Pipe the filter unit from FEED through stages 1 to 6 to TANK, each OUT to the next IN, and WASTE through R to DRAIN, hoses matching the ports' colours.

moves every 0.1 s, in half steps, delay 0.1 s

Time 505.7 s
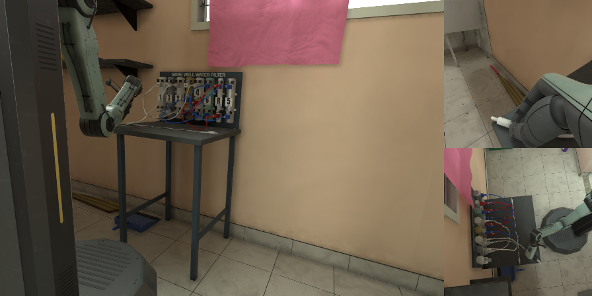C511 R352539562452585477476512596000t520549647i522564648m508553589r487549579e386530471

R483502519500514500500t500494502i499506502r500500501
R479504531500522500500t500496501
R475506537500528500500t500499500
R477506532500524500500
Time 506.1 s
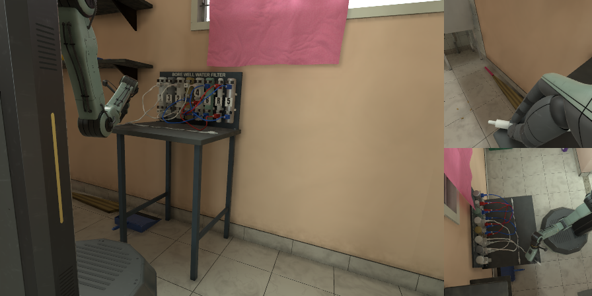C511 R348539567450585483488512599000t520542649i522566649m508553589r487549580e384529471

R483506523502518499500t500501499i499505501
R489506518502512499500t499502499i500500501
R493506511500508500500t499504499i500499500
R495504507
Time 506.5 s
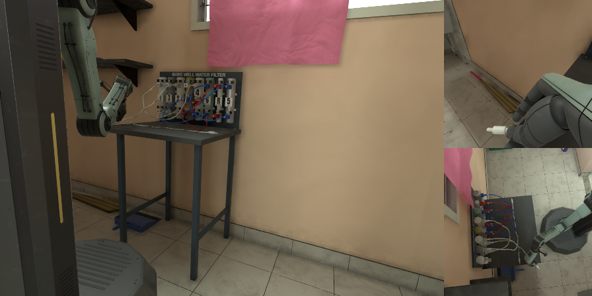C511 R345540572448585489500512599000t520542649i521571651m508553589r487549580e383529472

R499500503
hold
Rt499500500
Rt500499500
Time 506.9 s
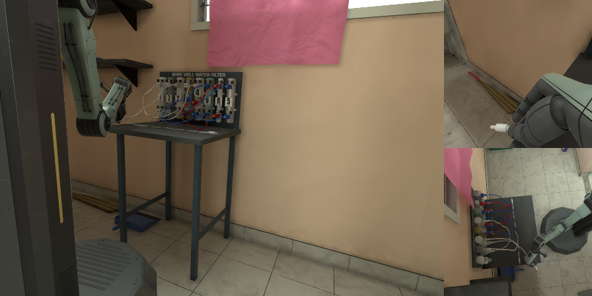C511 R344540573448585490501512599000t520544649i521569650m508553589r487549580e383529472

Rt500498500i500501500
Rt500494500i499505500
R497498499501500497500t500494500i499506500
R489500497501496486500
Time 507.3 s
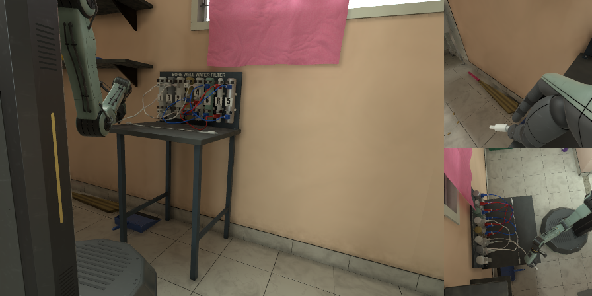C511 R344540573448585490501512599003t519540649i521572650m508553589r487549580e383529472

R478504494501494474500
R471506494500492468500t500499500
R473506493502492467500
R481512495503494468500
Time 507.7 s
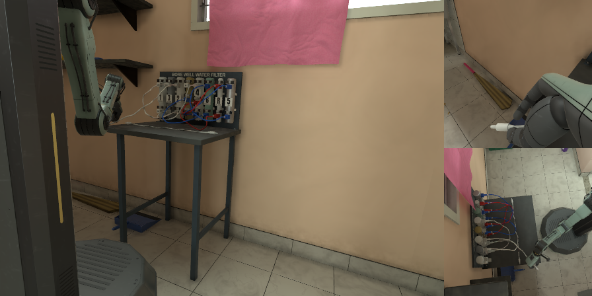C511 R340541571466594489499512599007t519538649i521575650m508553589r487549580e378528475

R490518499500494472500
R497514499500496484500
hold
hold
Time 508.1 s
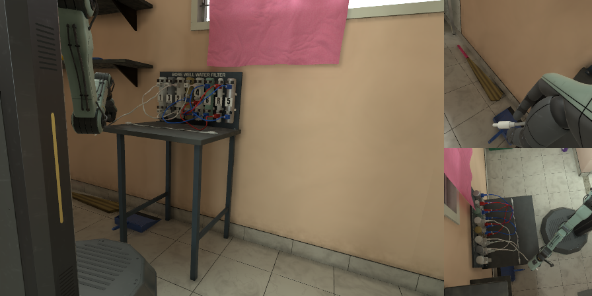C511 R339544571482598488497511599007t519537649i521575650m508553589r487549580e376528475

R500500500
hold
hold
hold
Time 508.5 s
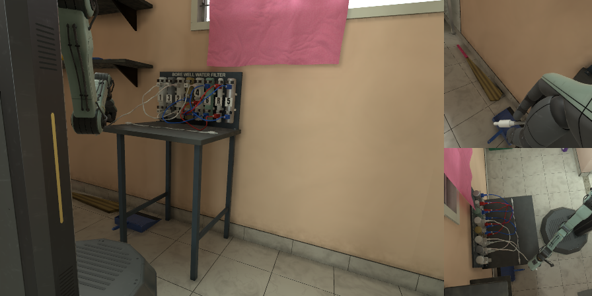C511 R339544571482598489497511599007t519537649i521575650m508553589r487549580e376528475

R500502500
hold
hold
hold
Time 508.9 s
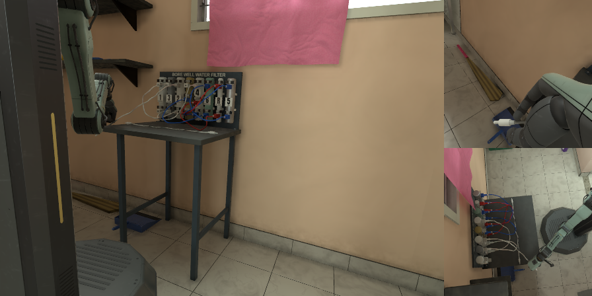C511 R339545571482598489497511599007t519537649i521575650m508553589r487549580e376528475

R495502499502498487500
R490504499504494475500
R486506499504494470500
R487506498504496470500
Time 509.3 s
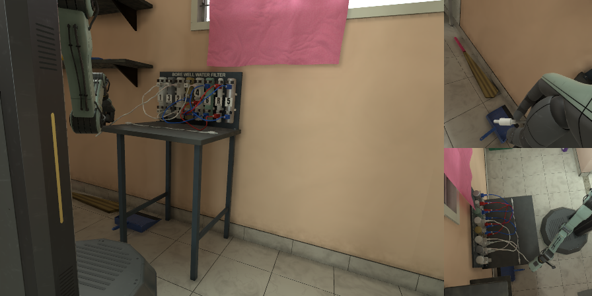C511 R338546571497599490496510599007t519537649i521575650m508553589r487549580e372527476

R487506498504494470500
R487506498502494471500
R487506498504494470500
R487506498503494473500
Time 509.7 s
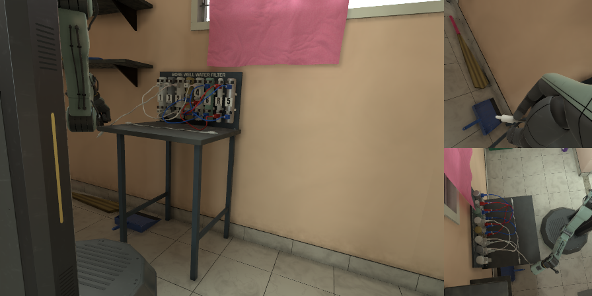C511 R337547571520598493494509599007t519537649i521575650m508553589r487549580e367526477

R492504498503496485500
R497502499501500495500
hold
hold
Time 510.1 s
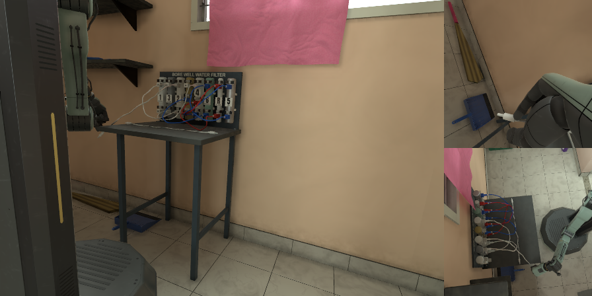C511 R336548571527596494493508599007t519537649i521575650m508553589r487549580e365526477

hold
Ri500498500
Rt500504500i501495500
Rt500505500i501494500
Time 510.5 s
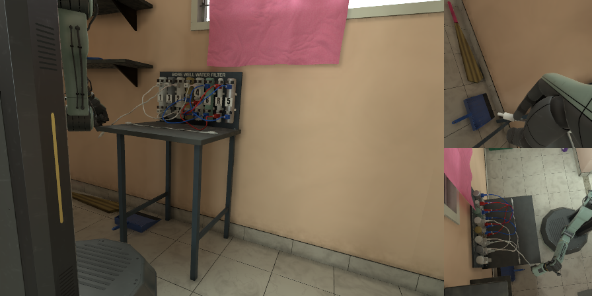C511 R336548571527596494493508599006t519538649i521573651m508553589r487549580e365526477

Ri501494500
Rt500504500i500494500
Rt500504500i501494500
Rt500504500i501495499
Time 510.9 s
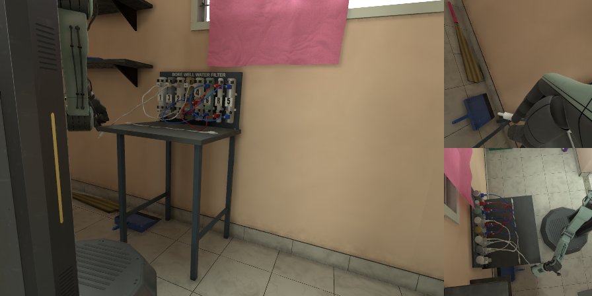C511 R336548571527596494493508599000t520544649i522566651m508553589r487549580e365526477

Rt500504500
Rt500504500i500498500
Rt500505500
Rt500504499i500496499r500500499
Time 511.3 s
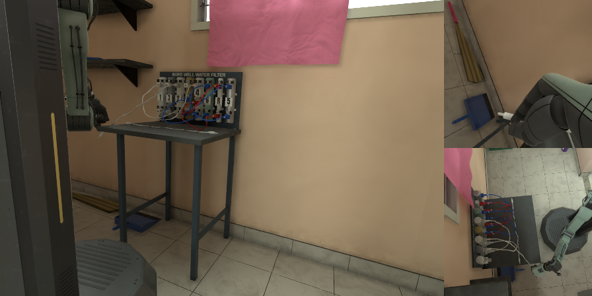C511 R336548571527596494493508599000t519547649i522564651m508553589r487549580e366526477

Rt501509497i502490497m500500496r500500496
Rt500504498i501494498
Rm500500496r500500496
Rm500500496r500501497
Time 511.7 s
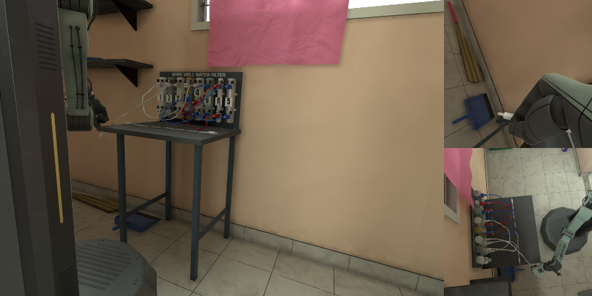C511 R336548571527596494493508599000t519547649i523562650m508553585r487549576e365526477

Ri501496499
hold
Ri501496499
hold
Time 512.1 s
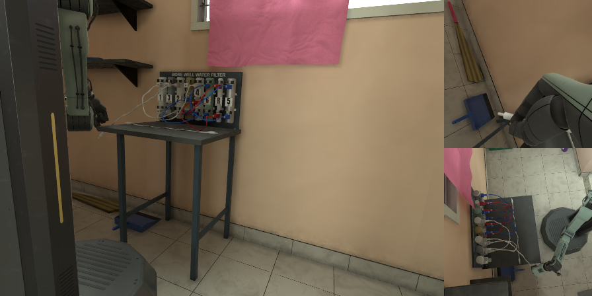C511 R336548571527596494493508599000t519547649i523562650m508553582r487550574e365526477

Rt500504499
Ri500497499
Rt500501499i500500499m500500501
R502498499t500494500i499508501m500500504r500499503
R502494499t500488500i497520502m500500506r500499506
R500492500t500489500i497519501m500500506
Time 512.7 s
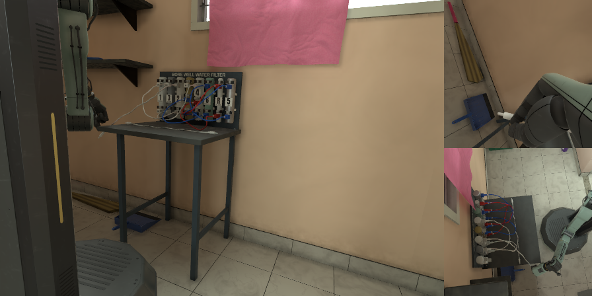C511 R336547570527596494493508599000t519541649i522568652m508553586r487549577e366526477

R497492506503496498500i498511499
R492496514507492496500
R489502518510490494500
R490506519512490493500
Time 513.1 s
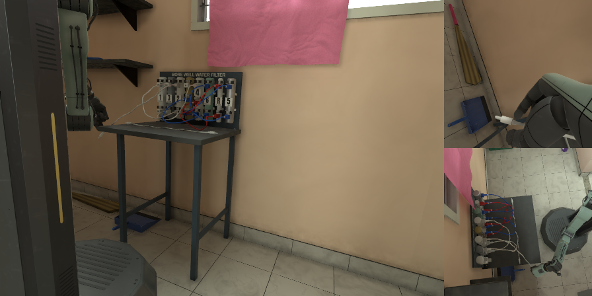C511 R335546573530595500489504599013t519534649i520578651m508553590r487549579e365526477

R494514513
R501522506504498500500
R508524502t500501500
R512526500
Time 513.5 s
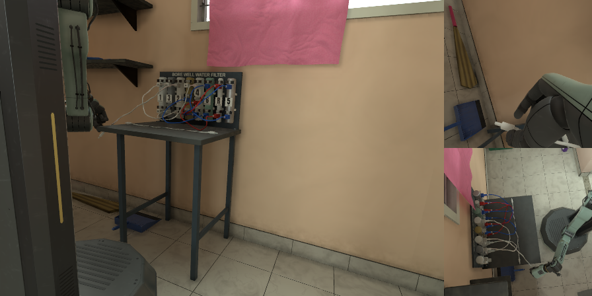C511 R335550575532595505486500599013t519534649i520578651m508553590r487549580e366527475

R510524501
R508522502
R505512501
R503504501
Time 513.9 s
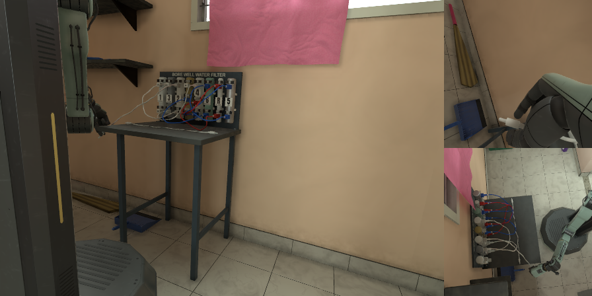C511 R337555576532595505486500599012t519535649i520578651m508553590r487549580e368527474

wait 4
R500498500
hold
hold
Ri500497500
Rt500504500i501494500
Rt500505500i501493500
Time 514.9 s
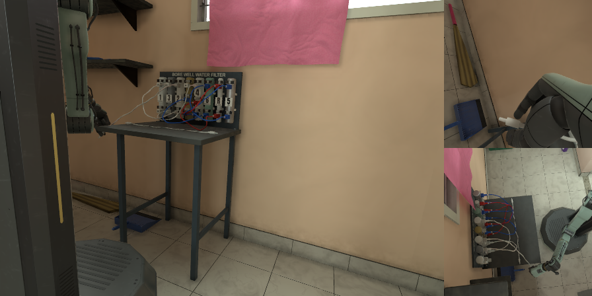C511 R337555576531595505486500599010t519535649i521576651m508553590r487549580e368527474

Ri501493500
Rt500504500i501493500
Rt500504500i501493500
Rt501502499i501496498
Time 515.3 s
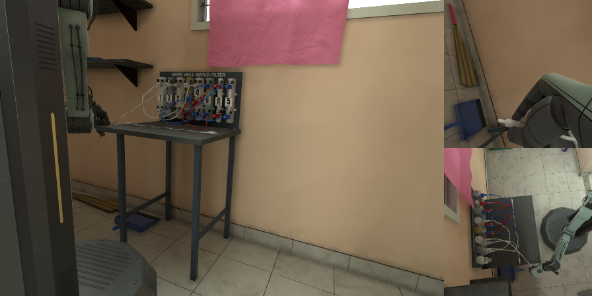C511 R337555576531595505486500599003t519539649i522569652m508553590r487549580e368527474

Rt501509497i502489495m500500497r500500498
Rt502517494i503483492m500499496r500500496
Rt502520494i503481493
Rm500500496r500500497
